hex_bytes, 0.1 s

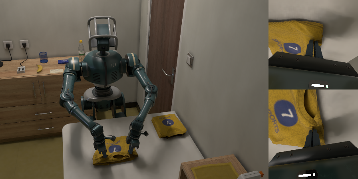R -145 1245 1264, 20 98 5, 23 0 -97, 2. L 15 1247 1304, -19 98 -4, 24 0 -97, 5. Base. Camera 2077, 2 51 86, 100 -3 0

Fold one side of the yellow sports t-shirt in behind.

80E7C87BA800800800FF07F77D37BC800800800EFD800800800
